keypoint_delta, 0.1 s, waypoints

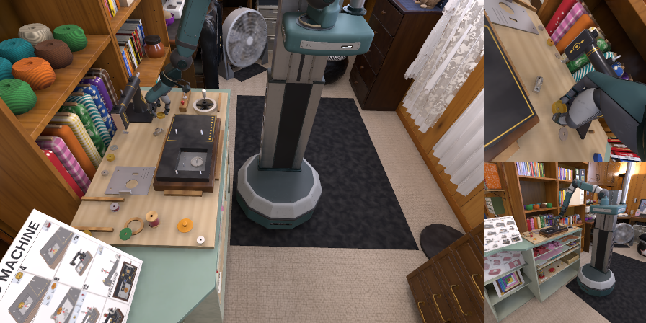R -311 675 841, -4 100 7, -93 -1 -37, 15, tips 15 25 124, 15 67 126, 6 44 64. Base. Camera 1606, 2 75 66, 100 -2 0

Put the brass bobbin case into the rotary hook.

R501481500485499495511499505t501516496i502485496m500500500 B500500500
